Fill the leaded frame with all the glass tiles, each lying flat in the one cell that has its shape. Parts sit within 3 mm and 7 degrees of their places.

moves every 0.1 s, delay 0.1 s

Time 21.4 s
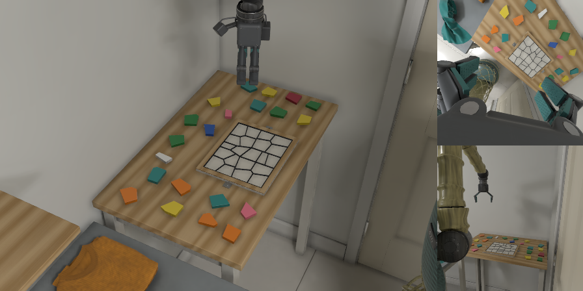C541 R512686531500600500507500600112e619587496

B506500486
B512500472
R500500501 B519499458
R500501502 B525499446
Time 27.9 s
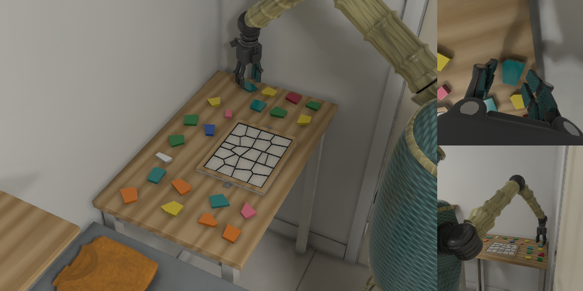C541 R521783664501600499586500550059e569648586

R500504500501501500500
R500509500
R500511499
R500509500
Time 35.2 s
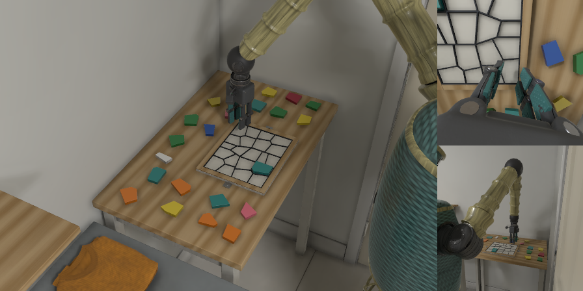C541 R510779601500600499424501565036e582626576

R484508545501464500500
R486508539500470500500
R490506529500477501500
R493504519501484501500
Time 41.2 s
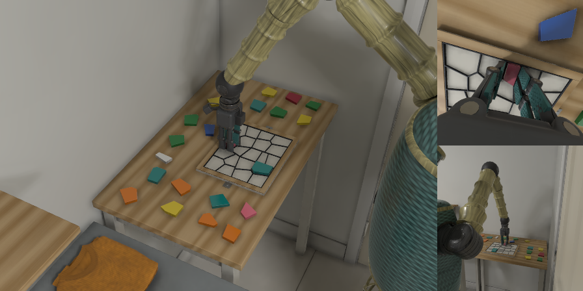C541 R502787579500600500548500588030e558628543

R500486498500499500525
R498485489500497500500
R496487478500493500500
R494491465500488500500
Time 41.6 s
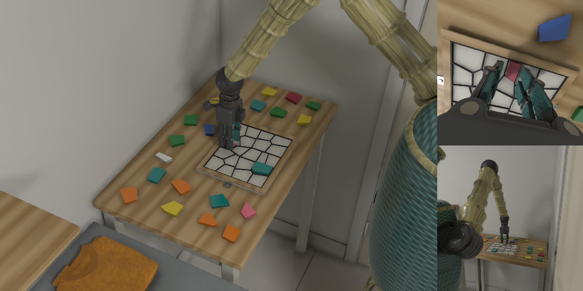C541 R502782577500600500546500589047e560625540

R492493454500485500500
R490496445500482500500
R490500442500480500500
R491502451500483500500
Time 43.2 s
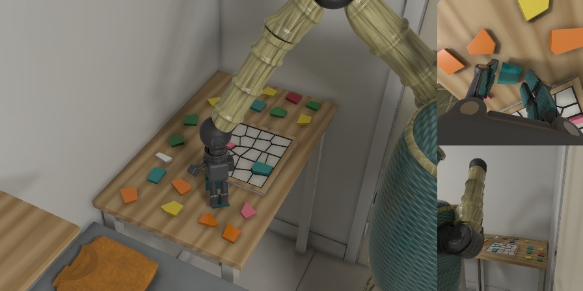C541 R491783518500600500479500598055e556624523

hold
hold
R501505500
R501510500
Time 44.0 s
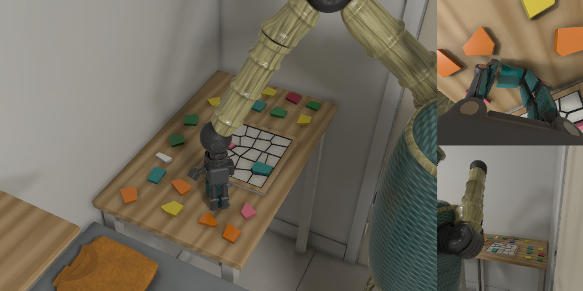C541 R492788518501600500479500598055e554627524

R500501500
R500500499500500500487
hold
hold
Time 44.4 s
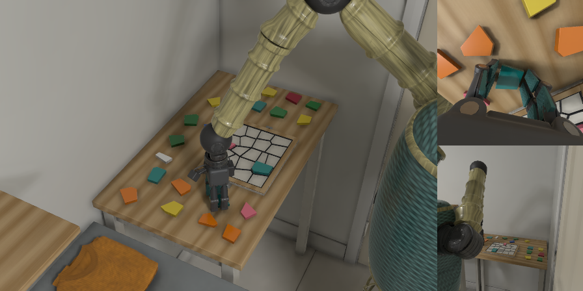C541 R492788518500600500479500598054e553627524

hold
R500500500500500500497
hold
hold
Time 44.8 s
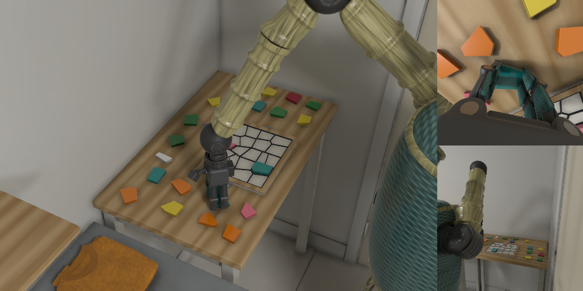C541 R492788518500600500479500598043e553627524

R500492500
R502484501500498500500
R510482507500491500500
R521485513500483500500
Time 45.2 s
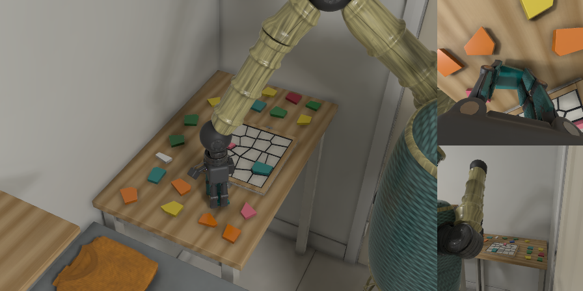C541 R492785518500600500478500597043e555625524

R534490521500474500500
R542493527500466500500
R546498528500463499500
R544502527500464499500
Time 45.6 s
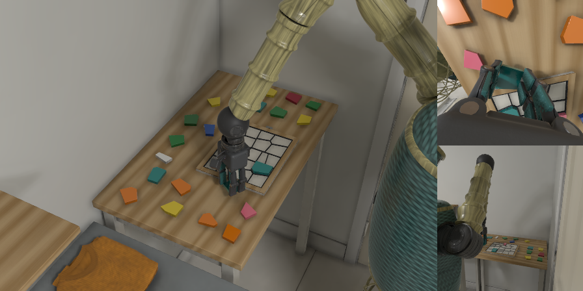C541 R505780527500600500443500582043e566618538

R536503523500470500500
R526502517500479500500
R514501508501489499500
hold
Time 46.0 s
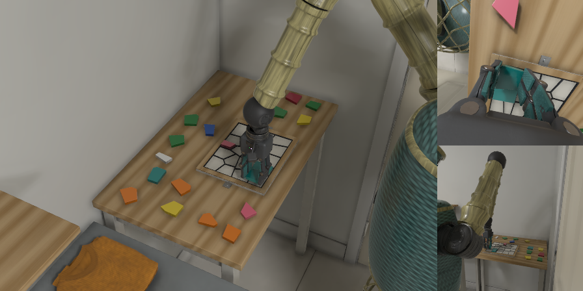C541 R521781537500600499412500548043e575616553

R499500499500500499500
hold
hold
hold
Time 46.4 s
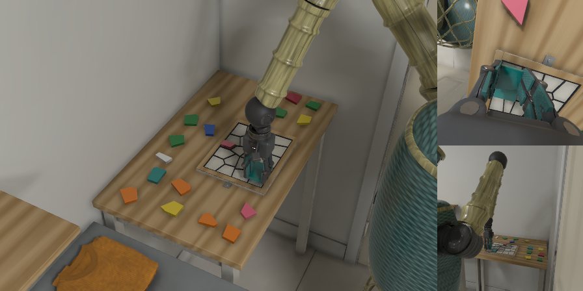C541 R522781538501600500411501546043e576617554

hold
R500504500
R501508502500501501500
R500510502
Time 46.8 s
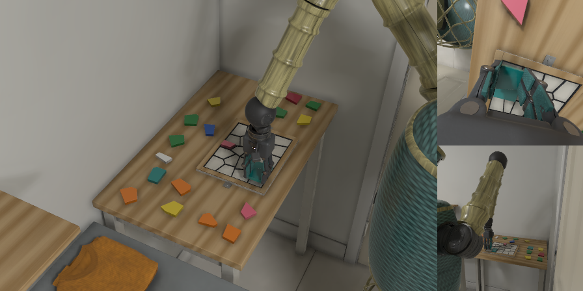C541 R522782538501600500411501546043e575617553

R500509500
R500506499
R500503499
R500502500
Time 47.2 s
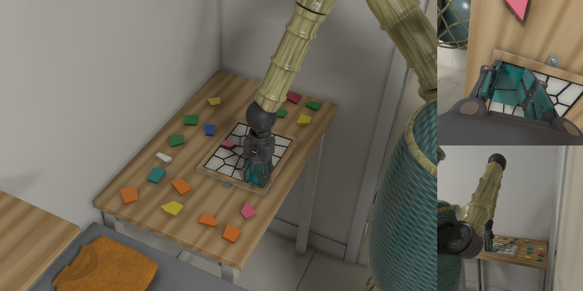C541 R522786538500600500411500546043e572619552

R500501500500500500507
R500500500
hold
hold
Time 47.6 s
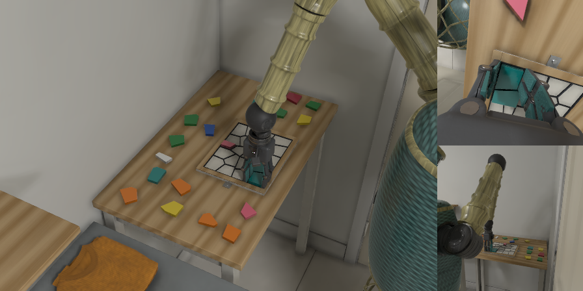C541 R522786538500600500411500546051e572619552

hold
hold
R500492500
R500485498500500500505
R497485485500499500500
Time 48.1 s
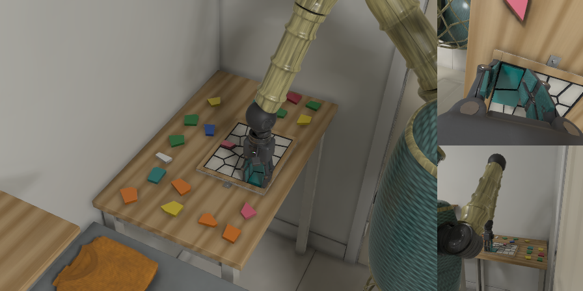C541 R522785538500600500411500546051e573618552

R494489470500498499500
R489496455500497499500
R488503447500496500500
R490507453500497500500
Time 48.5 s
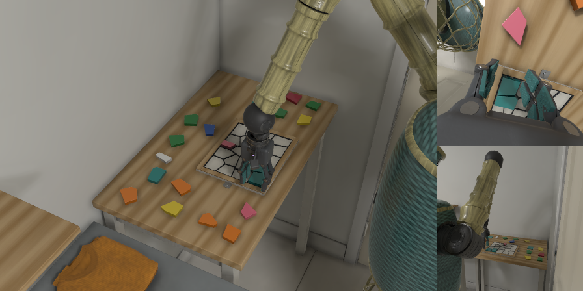C541 R520780526500600500410501544056e572616545

R493508464500498500500
R496506480
hold
hold
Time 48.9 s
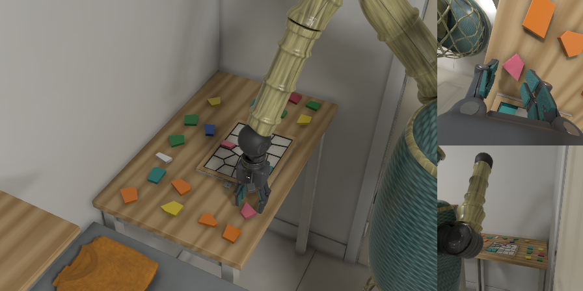C541 R517783510501600501409500541056e565617532

hold
hold
R500500499500499500500
hold
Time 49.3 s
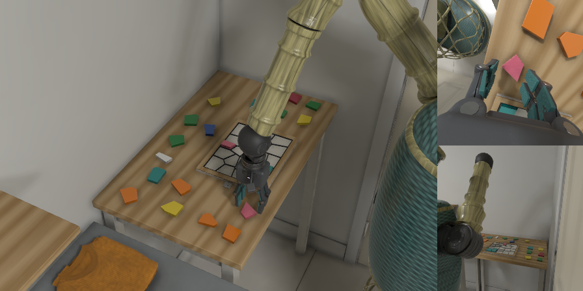C541 R517783510501600500409500541056e565618533

hold
hold
hold
R500504500
R500509500
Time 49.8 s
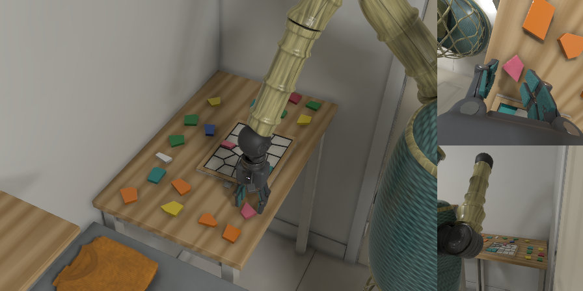C541 R517783510501600500408500540056e565618533

R500511500
R500509500
R500506500
R500503500
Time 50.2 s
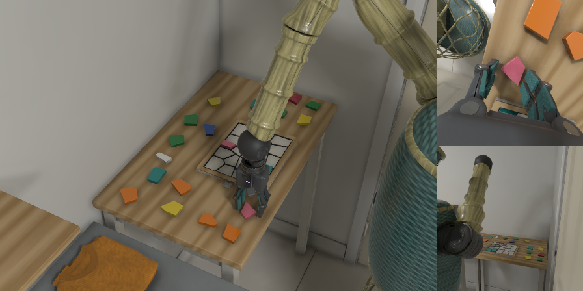C541 R517787510501600500408501540056e562620532

hold
hold
R500500500500500500486
hold
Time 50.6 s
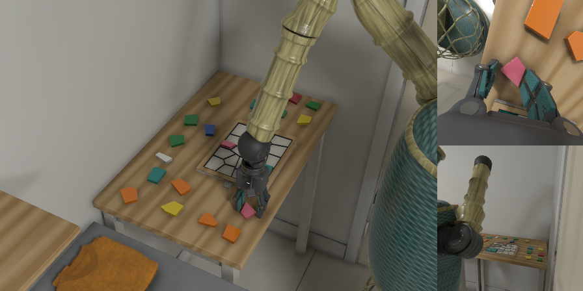C541 R517788510501600500408500540056e561621531

hold
hold
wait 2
R500491499
R500482501500501500500
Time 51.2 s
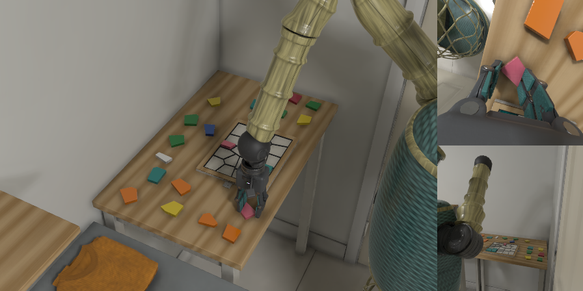C541 R517788510501600500408501540043e561621531

R500481510500506500500
R500485522500513500500
R498488536500522500500
R497491547500530500500
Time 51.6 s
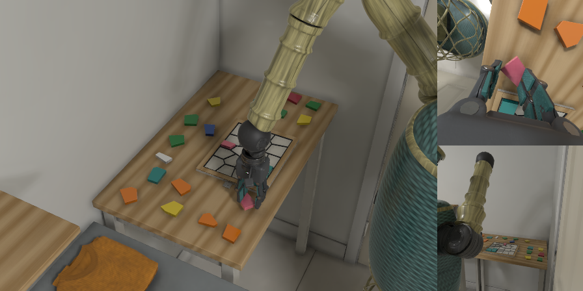C541 R517781515500600500413500549043e568616535

R497494556500536500500
R498498561500539500500
R497502563500540500500
R497504562501539500500
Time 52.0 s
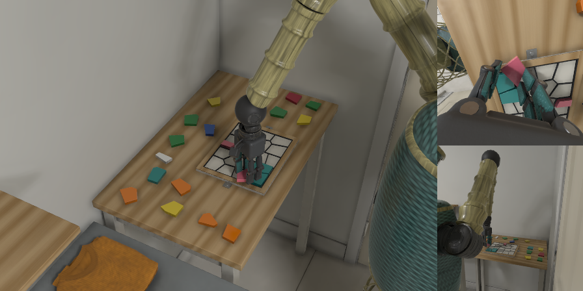C541 R515778535501600499443501582043e573615544

R497505558501537500500
R498504551501533500500
R498503540501526500500
R498503527501517500500
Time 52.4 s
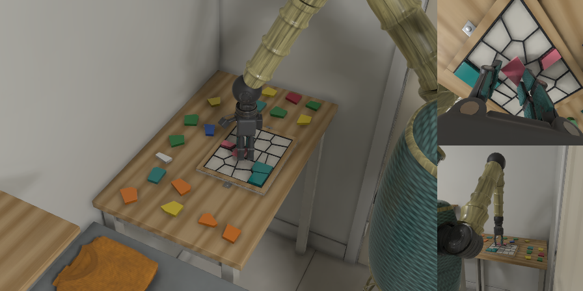C541 R514780564500600499504501600043e573618552

R499502513501509500500
R500500504
R501499500
hold
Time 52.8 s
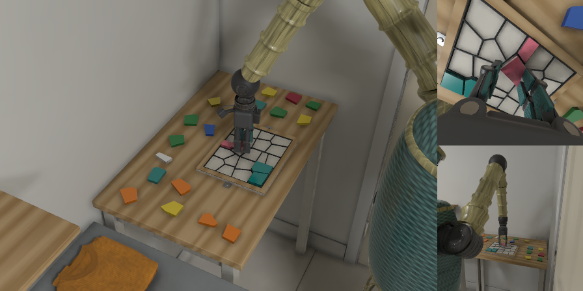C541 R513781572500600499521500598043e572620553

hold
hold
R500504499
R501508499
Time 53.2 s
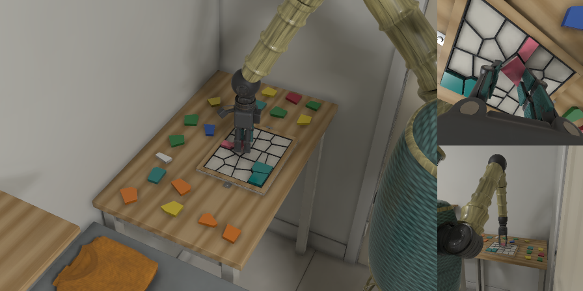C541 R513781572500600500520500598043e572620553

R501510500
R501509500
R500506500
R500503499
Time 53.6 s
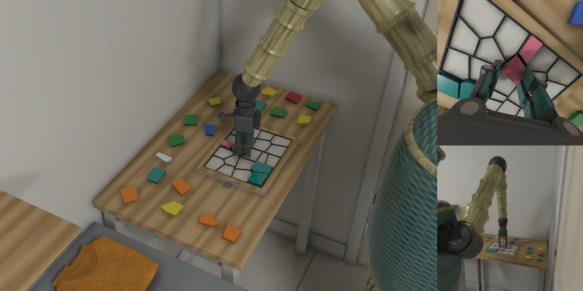C541 R514786572500600500520500598043e569622554

R500501499
R500501500500499500506
R500500500
hold
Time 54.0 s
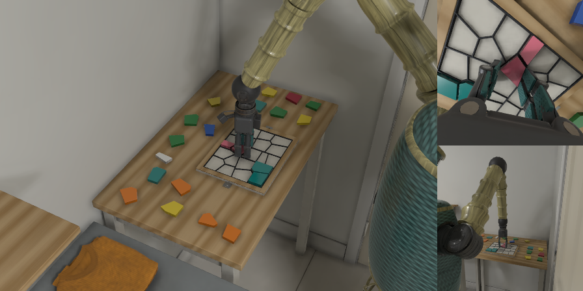C541 R514786572500600500519500598050e569623554

hold
hold
hold
R500493500
R501486501500501500512
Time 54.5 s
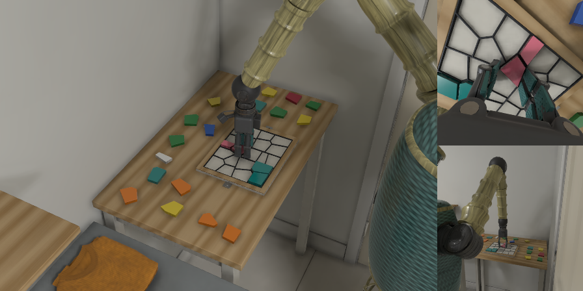C541 R514786572500600500519500598049e569623554

R503484506e512491503
R505487514500502500500e513494508
R508491525500505500500e513496513
R511493534500506500500e514498517
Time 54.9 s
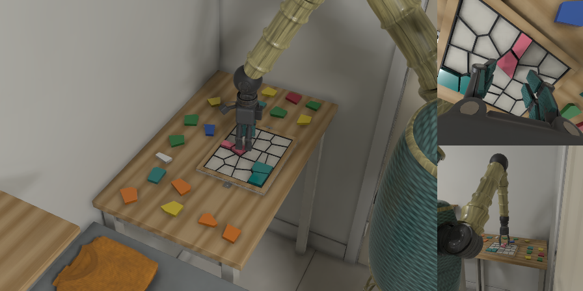C541 R515780576500600500522500598061e574619555

R513494541500507500500e515501522
R515496546500508500500e515503524
R517499551500509500500e515505526
R517500554501509500500e515508527
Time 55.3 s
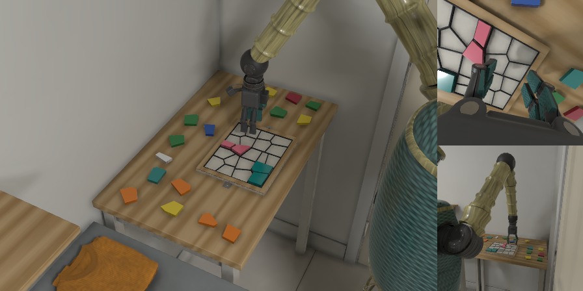C541 R521778595500600499533501594061e580619565

R518500557501510500500
R519500558500510499500
R519501557500510499500
R518503555501509500500
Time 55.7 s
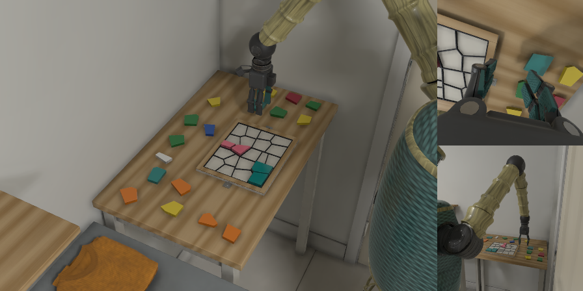C541 R528778618500600499546501589061e588623578

R517505552501509500500
R515507548501508500500
R513509542501507500500
R511508536501506500500
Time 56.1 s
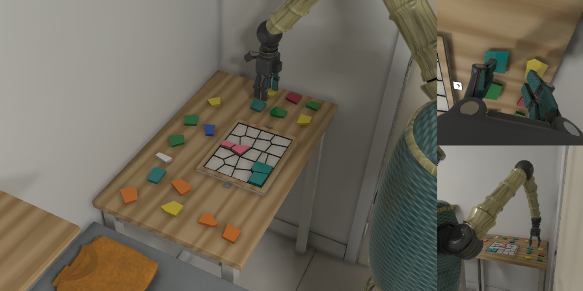C541 R537781644501600499558500581061e593630589

R509506526501505500500
R506503517501504500500
R503501509
R501500502
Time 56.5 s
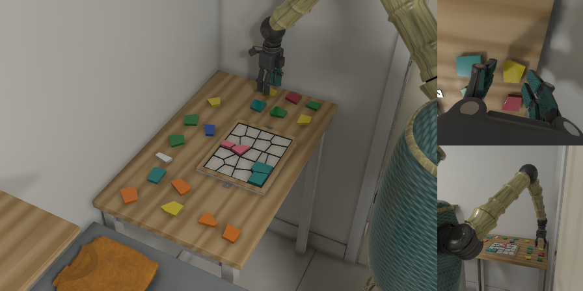C541 R540783654500600500564500577061e595635595

hold
hold
hold
R500505499
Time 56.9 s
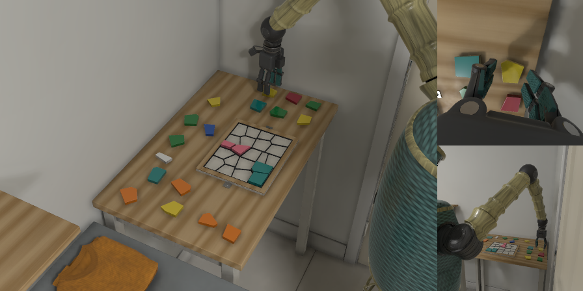C541 R540783655500600500564500577061e595635596

R499510499
R499511500
R500509500
R500505500
